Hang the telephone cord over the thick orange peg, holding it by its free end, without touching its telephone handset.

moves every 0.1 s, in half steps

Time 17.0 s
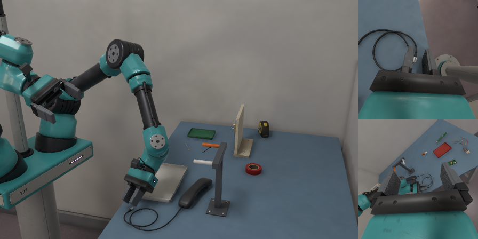C523 R418597501584531457447536423094 L454692521456562435417500556023

L499526498
L500516500
hold
hold
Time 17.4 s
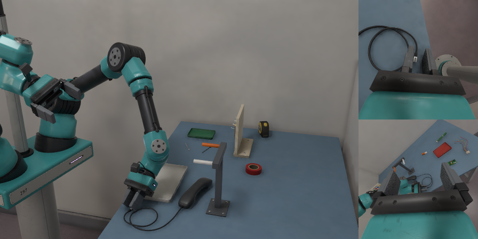C523 R418597501584531456447536423094 L454694521456561435418501557023

hold
L500506500501500502478
L500504500
L500504500
hold
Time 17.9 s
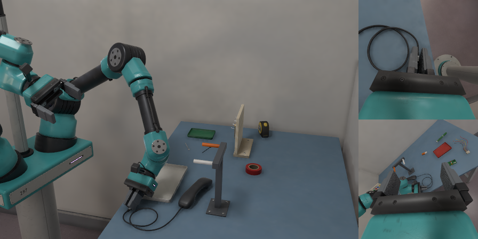C523 R418597501584531457447536423094 L454695521455561435418500557007

hold
hold
L500482500
L500460500
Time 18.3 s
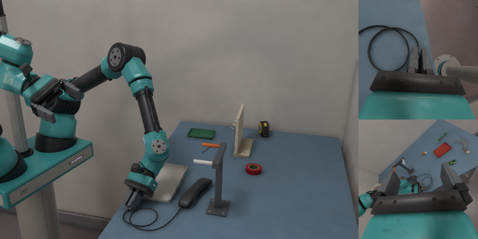C523 R418597501584531457447536423094 L454694521455561435417500556006

L500436500501502502500
L500424500
L507416503497494500500
L515418504494484499500
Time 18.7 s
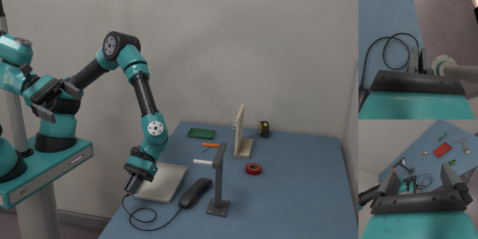C523 R418597501584531457447536423094 L454680521455561435418500557006

L525430504493474500500
L531442505492468499500
L533450508492466499500
L535454507492464499500
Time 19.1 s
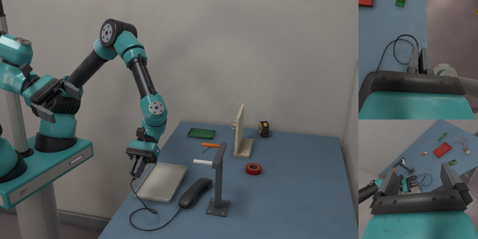C523 R418597501585531457447536423094 L460665522470558424408503538006

L535460507493464500500
L535462507494464499500
L536466509494464499500
L537468510496464498500
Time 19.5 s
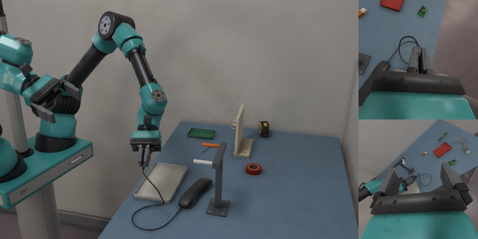C523 R418597501585531457447536423094 L468656523493554416401505511006

L535470512499464498500
L534470510499464498500
L539468509500464500500
L540468511501464502500
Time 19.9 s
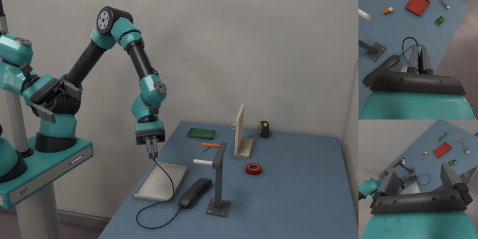C523 R418597501585531457447536423094 L477649526519553417402505480006

L541466513500464500500
L545466512501464502500
L547464511501464502500
L549460509502464503500
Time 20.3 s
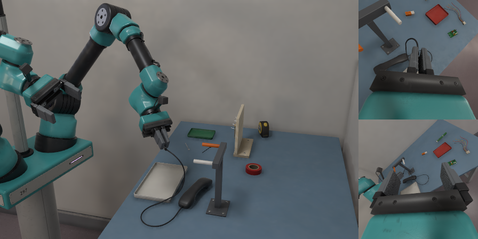C523 R418597501584531457447536423094 L485642528538554425410505458006

L553458509502464503500
L555460508502468503500
L547464503501474502500
L537472503501480502500
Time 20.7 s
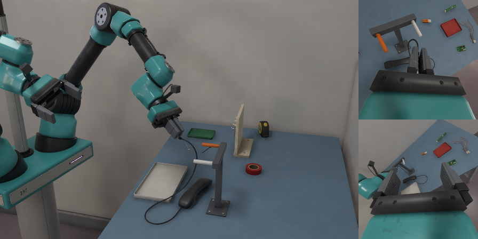C523 R418597501584531456447536423094 L498633531556556439425503434006

L520482500
L507494500
hold
hold
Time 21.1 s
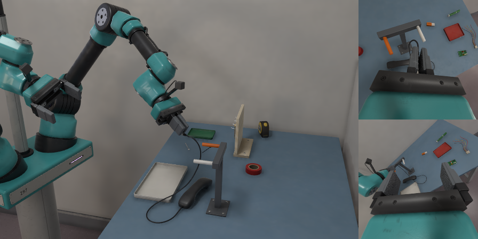C523 R418597501584531457447536423094 L500631531558557442428503431006

hold
L513490498499496498500
L531478495499490498500
L551464493499484498500
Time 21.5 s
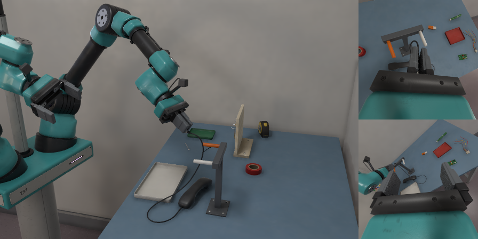C523 R418597501584531456447536423094 L505627530561556445431504427006

L569452493498480497500
L577446491496478498500
L583440492496476498500
L588440499495476496500
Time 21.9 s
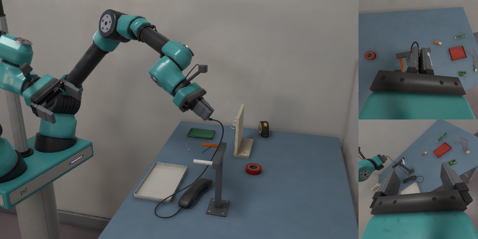C523 R418597501584531456447536423094 L522615528571554454444502417006

L589444508495476496500
L592448518495476496500
L589452525495478496500
L589460535495480496500
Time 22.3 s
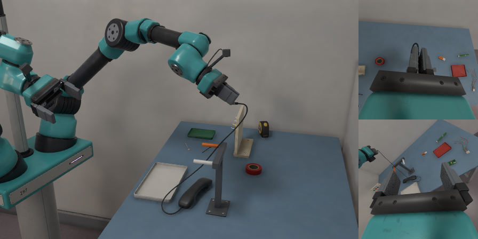C523 R418597501584531456447536423094 L542604532579551465460500409006

L589466545497482495500
L582472557497482495500
L576480569497480495500
L565492581498478497500
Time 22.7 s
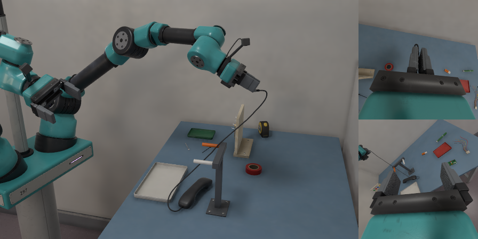C523 R418597501584531456447536423094 L558599544584549474471499404006

L553504588499480498500
L539512595500480500500
L527524596500482503500
L514536588501484504500
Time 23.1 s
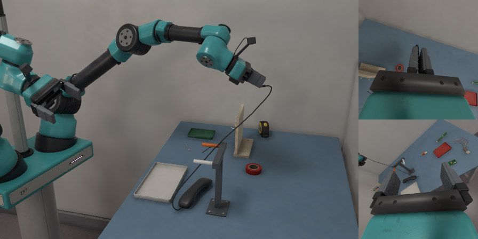C523 R418597501585531457447536423094 L567603567586549488487498401006

L503544579502484506500
L497538554501488504500
L497530537501492504500
L497516517
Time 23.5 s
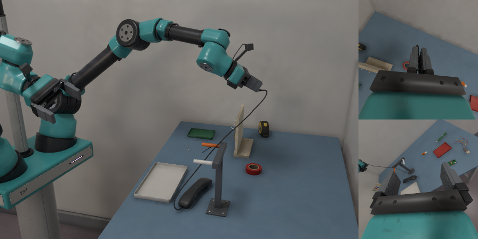C523 R418597501585531457447536423094 L567611578586552495495498400006

hold
hold
L500500500
L501502502500498500500
L506504515
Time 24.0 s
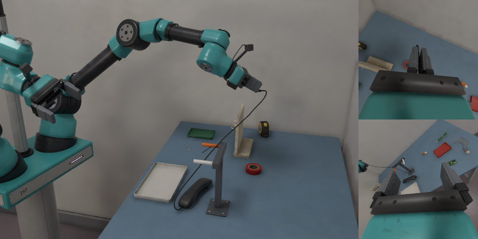C523 R418597501584531457447536423094 L567611578585552496496498400006

L513508532502496499500
L525516559502492499500
L530528572500488500500
L518552570498484501500
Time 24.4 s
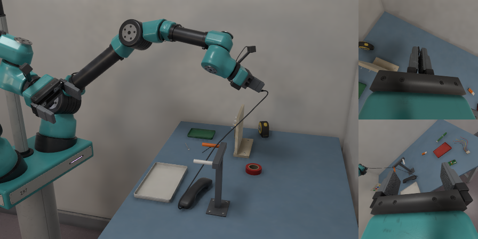C523 R418597501585531457447536423094 L572616591586552502503499400006

L500576552499482506500
L481590526500480507500
L468596503500480507500
L460598485502484506500
